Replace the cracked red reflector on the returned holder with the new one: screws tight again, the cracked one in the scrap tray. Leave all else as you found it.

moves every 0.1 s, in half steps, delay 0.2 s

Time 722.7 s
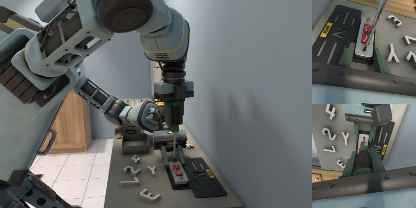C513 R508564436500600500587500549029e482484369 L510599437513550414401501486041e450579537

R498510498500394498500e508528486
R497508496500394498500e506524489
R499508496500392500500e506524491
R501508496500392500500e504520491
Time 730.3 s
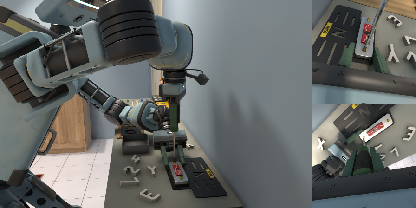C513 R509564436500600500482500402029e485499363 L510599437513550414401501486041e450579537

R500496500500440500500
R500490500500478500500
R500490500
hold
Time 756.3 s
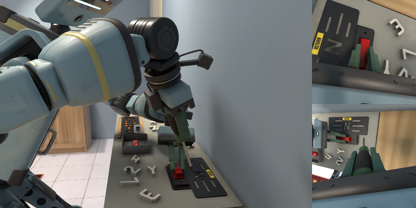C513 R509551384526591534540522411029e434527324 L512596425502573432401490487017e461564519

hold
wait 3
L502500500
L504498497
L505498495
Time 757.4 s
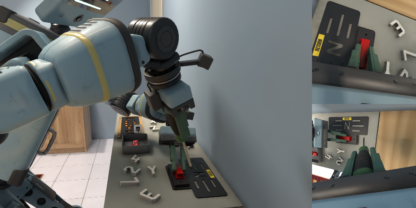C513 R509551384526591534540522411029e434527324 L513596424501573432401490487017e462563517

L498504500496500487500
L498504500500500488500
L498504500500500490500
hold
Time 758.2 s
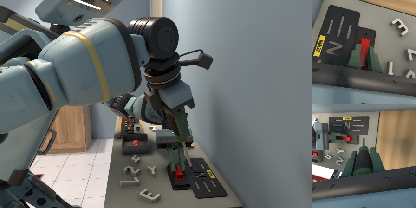C513 R509551384526591534540522411029e434527324 L513597424509571430401500487017e460566521

hold
L500494500
L500476500
L499458506
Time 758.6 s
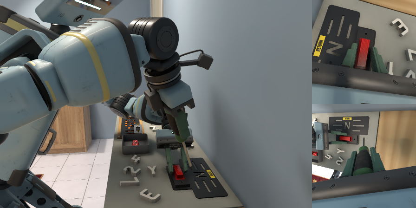C513 R509551384526591534540522411029e434527324 L513597424509571430401500487032e460566521

L489456530
L480464558502500500504
L474478584
L469492597500502500505
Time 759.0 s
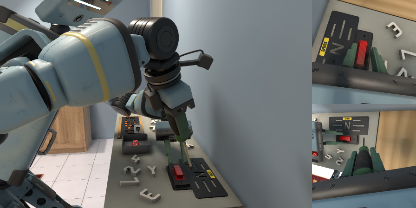C513 R509552384526591534540522411029e434527324 L512590426509571430401500487032e461565524

L465500602
L465500600
L465500600
L465500602500500500505
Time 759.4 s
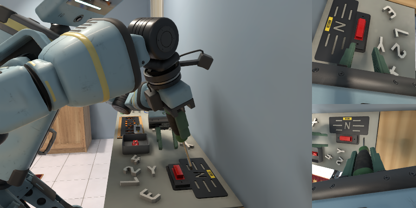C513 R509551384526591534540522411029e434527324 L505587447509571430401501487039e458568544

L465500602
L465500602
L465502602498502502500
L465500600498502500505
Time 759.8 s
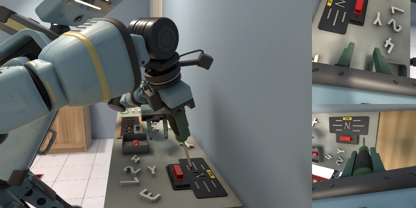C513 R509551384526591534540522411029e434527324 L497586469510571430401501487044e448570564

L465500600
L467500599500500502503
L467498601
L465500602500502500500
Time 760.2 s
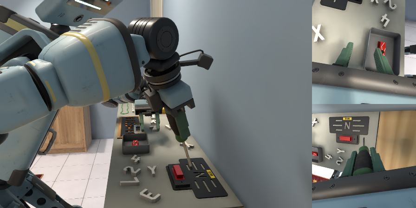C513 R509551384526591534540522411029e434527324 L489586491510571430401501487049e434569582

L465500600
L465500600500502500505
L466498595
L469498589
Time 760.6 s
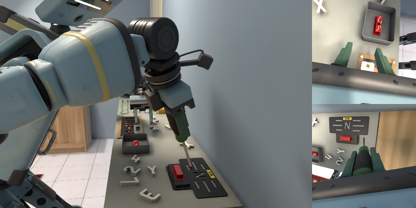C513 R509551384526591534540522411029e434527324 L481585513509571430401501488052e417563596

L476500569
L484500548
L492500524
hold
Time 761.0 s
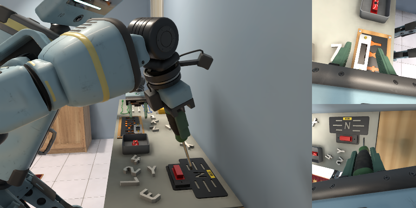C513 R509551384526591534540522411029e434527324 L474585532509571430401501488057e402555604

hold
hold
L502518489
L503534481
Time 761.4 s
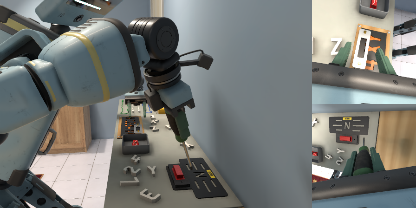C513 R509551384526591534540522411029e434527324 L473585535508571430401501489057e400554605

L504544477498500500500
L504546479
L503540483
L500532490
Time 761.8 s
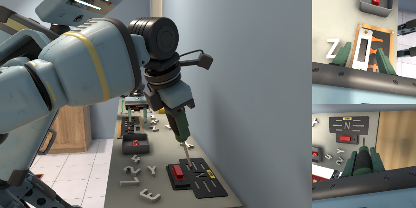C513 R509551384526591534540522411029e434527324 L474593531508571430401500489057e401557604

L499518496
hold
L500506500502500500474
hold
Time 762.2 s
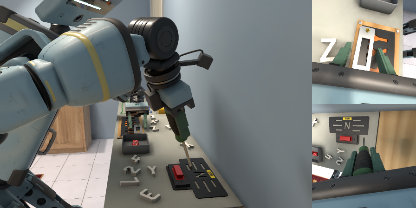C513 R509551384526591534540522411029e434527324 L474598530508571430401500489057e401561602

hold
hold
hold
hold
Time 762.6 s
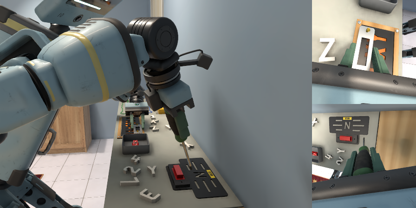C513 R508551384526591534540522411029e434527324 L473598529508571430401500489037e401561602

hold
hold
L504484501
L504464501
L500450500
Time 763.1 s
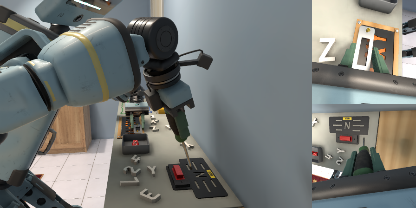C513 R508551384526591534540522411029e434527324 L473598530508571430401500489037e401561602

L499450494
L504460477
L510476455
L518490430
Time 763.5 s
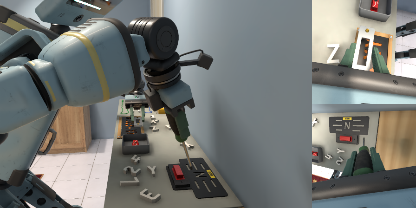C513 R509551384526591534540522411029e434527324 L474587528509571430401501489037e403558603

L522500409
L523506400
L522506398500498500500
L522506398
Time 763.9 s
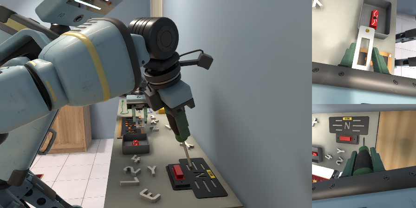C513 R509551384526591534540522411029e434527324 L478586512508571430401500489037e414563597

L524506398
L524506398
L522506398
L522506398500498500500
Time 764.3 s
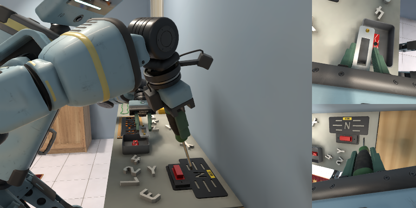C513 R509551384526591534540522411029e434527324 L484588489508571430401500488037e429571584

L522506398
L522506396
L522506398
L522504398500498498500
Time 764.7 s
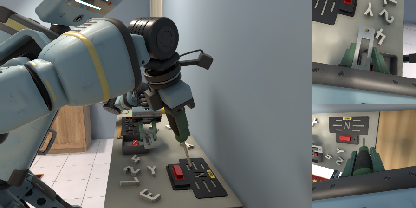C513 R509551384526591534540522411029e434527324 L489589466508571430401500488037e443574566

L522504398
L521506403
L521506411500498500500
L516504430
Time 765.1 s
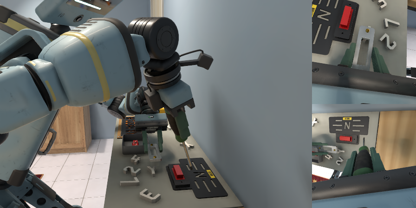C513 R509551384526591534540522411029e434527324 L494591444509571430401500487037e452575547

L512502453
L506502479
hold
L500500500
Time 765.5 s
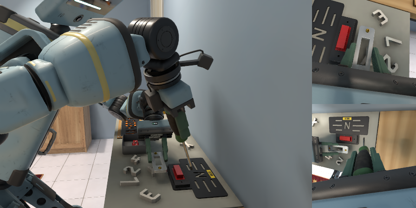C513 R509551384526591534540522411029e434527324 L497592430510571430401500486037e456572532

hold
L502498500
L515500495500500502500
L529500491499502506500
L535500490499502508500
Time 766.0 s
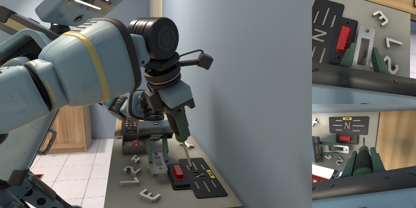C513 R509551384526591534540522411029e434527324 L498592430510571430401500486037e456572532

L533502490499500506500
L531502490499500504500
L529500491499500506500
L527500491
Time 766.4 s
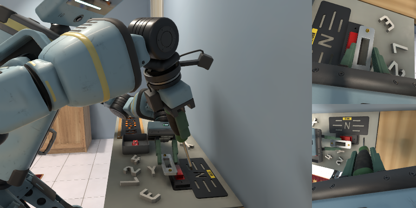C513 R509551384526591534540522411029e434527324 L506592427505571430401495487037e459569527

L523502492499500504500
L517502495
L513500496500500502500
L509500496
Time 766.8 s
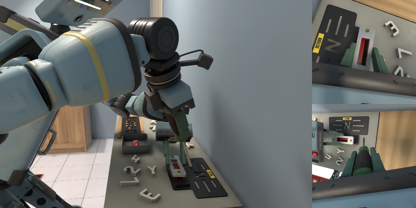C513 R509551384526591534540522411029e434527324 L511592426503570429401491487037e460566522

L506502497500500502500
L504504499
L502506500
L498504500
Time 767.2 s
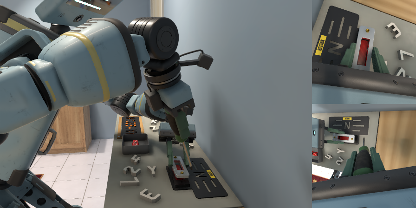C513 R509551384526591534540522411029e434527324 L513593425502571429401490487037e461564519

L496502501
L496502501499500496500
L496502499500500490500
L498500500501500486500
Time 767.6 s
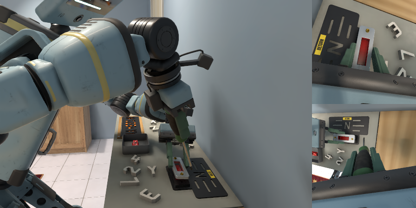C513 R509551384526591534540522411029e434527324 L513594425502571429401490487037e461564519

L500500500501500486500
hold
L500500500502500498500
hold
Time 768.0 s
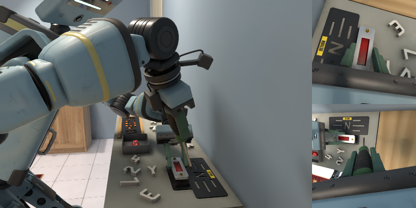C513 R509551384526591534540522411029e434527324 L512594425509571430401500487037e460566521

hold
L500504500
L500510500
L500512500
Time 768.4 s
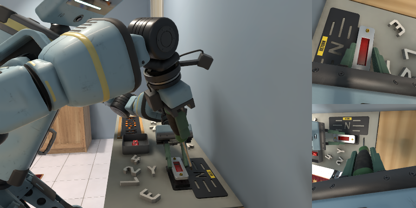C513 R509551384526591534540522411029e434527324 L512594425509571430401500487037e460566521

L500514500500500500500
L500508500
L500506500
hold
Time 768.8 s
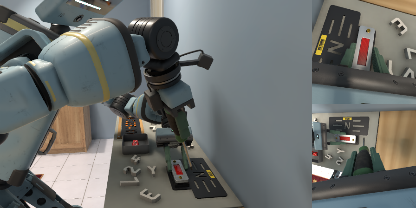C513 R509551384526591534540522411029e434527324 L512596425509571430401500487037e460567521

L500502500
hold
hold
L500500500500500500520
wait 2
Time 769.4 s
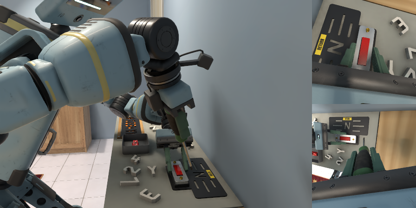C513 R509551384526591534540522411029e434527324 L512597425509571430401500487037e460567521

hold
R500500502 L501500504498500500500
R503502516494496503500 L499500516490500500500
R504506534487494506500 L497500529481500497500
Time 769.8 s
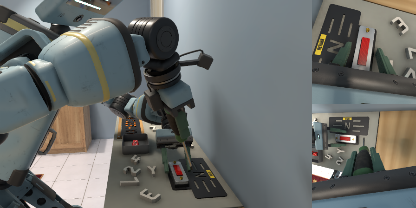C513 R509551384526591534540522411029e434527324 L512597425509571430401500487057e460567521

R507508550480492512500 L496502537475500496500
R506508558476488514500 L497504539473500497500
R507508562476486514500 L496506535475498498500
R507510562478488514500 L497506527481500497500
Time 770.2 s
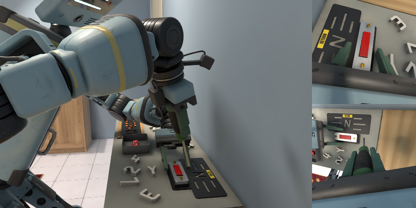C513 R509553390520594526542516411029e443521326 L512597430510562422401501487057e456573529

R507508562478488514500 L499504514489500498500
R506508558480488514500 L499502504496500501473
R506506546484490511500e562474552
R504504532487492508500e544484539 L500500500
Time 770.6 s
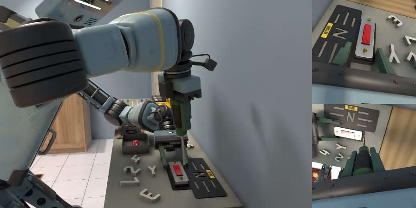C513 R511555403507599510550505413029e462509336 L511598436512550414401501487057e450579535

R501502518495496505500
hold
hold
R500500498500500500500
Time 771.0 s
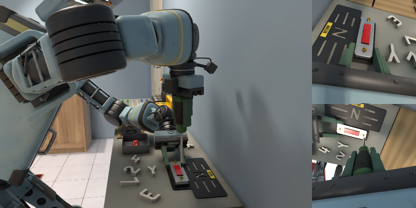C513 R512556411500600500555500416029e472504345 L511598436511550414401500487041e450580535

R500502500
R500512500
R502524500
R502528500
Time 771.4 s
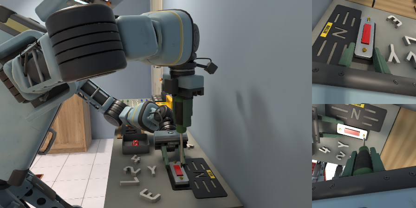C513 R512556411500600500555500416029e472504345 L511598436512550414401500487041e450580535

R500524500
R500518500
R500514500
R500514500
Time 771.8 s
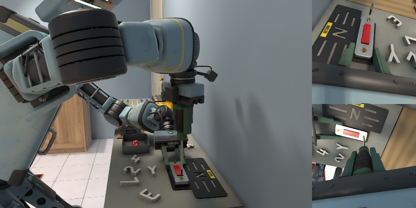C513 R512561411500600500555500416029e472506345 L511598436512550414401500487041e450580535

R500514500500508500500
R500510498500546500500
R501512496500588502500e500502500
R501512496500606502500e500502500
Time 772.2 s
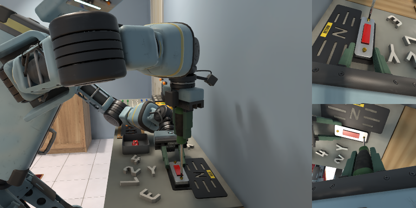C513 R512564411500600501553501415029e472506345 L511599436512550414401500487041e450580535

R499510496500610502500e497502496
R499510496500610500500e498500498
R499510496500610502500e498498498
R499510496500610502500e500502500
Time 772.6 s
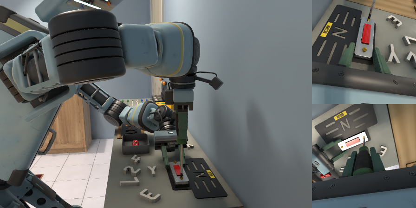C513 R512564411500600501483501402029e472506344 L511599436512550414401500487041e450580535

R497510496500602502500
R498510498500564500500
R500510498498524500500
hold
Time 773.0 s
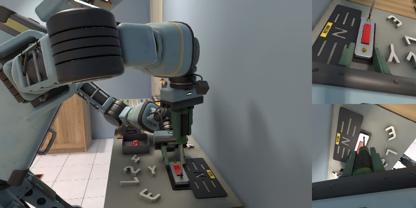C513 R512564410500600501417500444029e471505344 L511599436512550414401500487041e450580535

hold
R500510498500542500500
R498510498500582500500
R498510498500596502500e500500500
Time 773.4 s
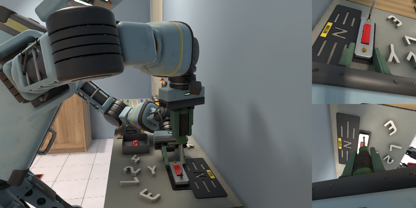C513 R512564410500600501412500453029e471505344 L511598436512550414401500487041e450580535

R498510498500598502500e500500500
R498510498500598502500
R498510500500598502500e503500504
R498510500500600502500e502502502
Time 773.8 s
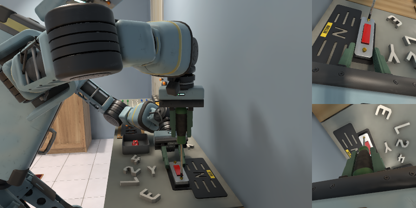C513 R511564410500600501402500518029e471504344 L511599436512550414401500487041e450580535

R500510500500600502500e503498504
R500510500500598502500e500494502
R500510500500598502500e500494502
R500510500500598502500e503498504
